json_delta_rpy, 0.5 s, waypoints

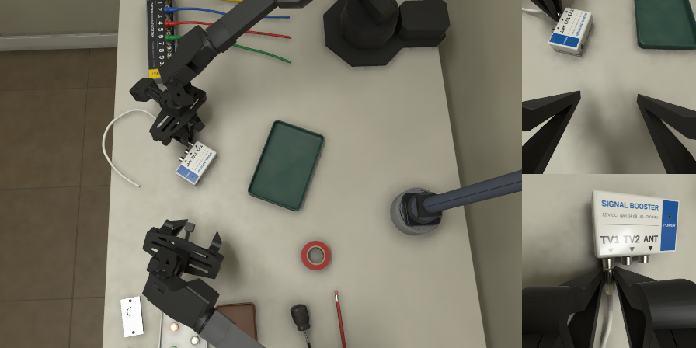R 504 -186 17, 1 30 -95, 53 80 26, 11. L 469 29 60, -22 -52 -83, -91 41 -1, 66. Camera 349 145 955, -1 -25 -97, -100 4 0

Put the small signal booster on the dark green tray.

{"right": {"position": {"x": -30.4, "y": 91.5, "z": 1.3}, "rotation": {"roll": -0.3, "pitch": -0.1, "yaw": 7.9}, "grip": 0.02}, "left": {"position": {"x": 0.0, "y": -3.3, "z": -3.1}, "rotation": {"roll": -0.2, "pitch": 0.0, "yaw": -0.3}}}
